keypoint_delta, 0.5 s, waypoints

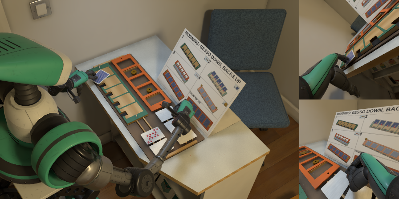R 131 1271 1086, -34 77 55, 66 -22 72, 0, tips 21 44 80, 17 47 124, 6 44 74, -10 40 66, -23 39 59. L -295 1310 1267, 13 89 44, -64 42 -64, 96, tips 15 12 123, 24 -106 124, 6 -106 125, -10 -41 66, -22 -39 60. Base. Camera 2099, 1 74 67, 100 -1 0

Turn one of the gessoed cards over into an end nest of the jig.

R499500500502500501502500500t501500501i499502501m500500500r500500500l500499500 L499499501501498501495503496t500500500i499503501m500500500r500500500l500500500 B500500501
